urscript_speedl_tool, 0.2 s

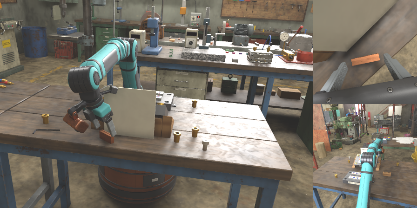R -167 471 927, 24 93 28, 76 0 -65, 82. Base. Camera 524, 2 36 93, 100 -5 0

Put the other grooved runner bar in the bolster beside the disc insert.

speedl(in_tool([0.001, -0.002, 0.050, 0.00, 0.00, 0.00]), a=5)
rq_move(66)
set_base([0.000, 0.000, 0.00])
